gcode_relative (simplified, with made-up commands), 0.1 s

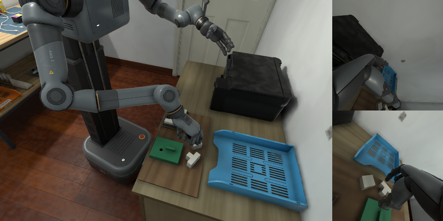R 591 -154 94, 3 -8 -100, 100 1 3, 36, tips 17 10 124, 27 83 125, 6 44 75, -13 41 66. L 543 199 355, 45 -89 -10, -80 -45 41, 96, tips 17 13 122, 29 -106 123, 6 -107 125, -18 -107 121. Base. Camera 711 -608 718, -32 63 -71, 87 48 4

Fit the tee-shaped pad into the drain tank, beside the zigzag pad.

T1 G91 G1 X8.9 Y-7.3 Z-5.8 A1.4 B-0.1 C-5.8 S37.0
